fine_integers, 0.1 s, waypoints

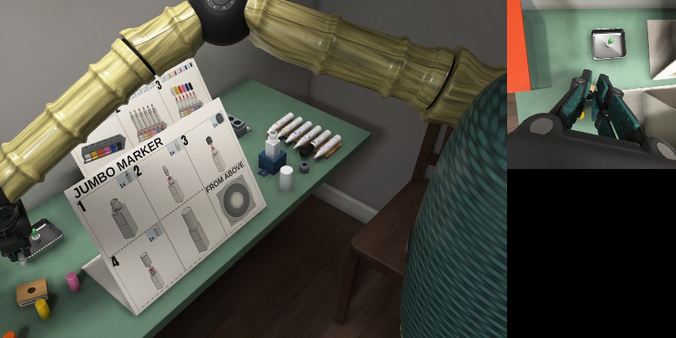R 916 101 149, 30 -26 -92, -66 -75 -1, 12. Camera 249 576 933, 25 -71 -66, -94 -34 0
91574,10116,14942,27551,-10503,5736,1166

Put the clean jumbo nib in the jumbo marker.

90766,8807,20008,27521,-10478,5639,0
